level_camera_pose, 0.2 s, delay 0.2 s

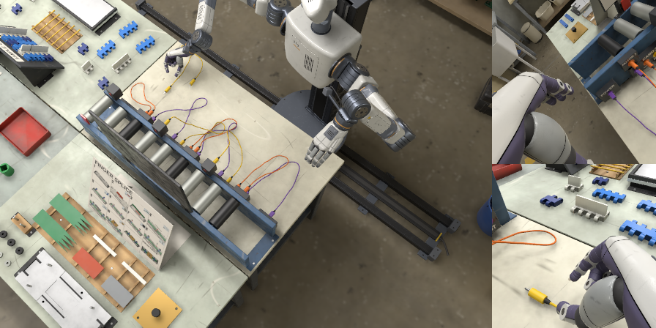R -397 1811 1199, -27 82 -51, -90 -2 44, 17, tips 15 25 125, 15 70 125, 6 43 75, -10 40 66, -22 39 60. L 206 1463 653, 0 100 0, 76 0 65, 96, tips 15 12 123, 21 -106 124, 4 -106 125, -13 -107 122, -28 -104 102. Base. Camera 1880, -3 93 38, 100 3 0
R401953550473582449410498544017t500500500i500500500m500500500r500500500l500500500 L552866413500600500576500565096t500500500i500500500m500500500r500500500l500500500 B500500500

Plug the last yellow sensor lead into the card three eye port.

R396961541464580452420500560017t500499500l500500499
